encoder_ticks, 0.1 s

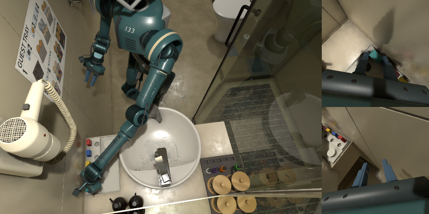R joints 13 13 -51 137 -9 -102 38, 369 -41 982, 66 14 -74, 20 -98 0, 35. L joints 59 22 -25 24 39 -56 -14, 687 398 855, 44 -2 -90, -1 -100 1, 34. Torso joints 465. Base. Camera 458 641 1912, -29 -30 -91, -76 64 3
2198,2192,1472,3604,1940,883,2485,35,2719,2296,1768,2318,2497,1416,1888,34,465,0,0,2048

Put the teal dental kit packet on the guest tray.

2198,2192,1472,3604,1940,883,2485,35,2698,2322,1768,2413,2490,1358,1929,30,465,0,0,2048
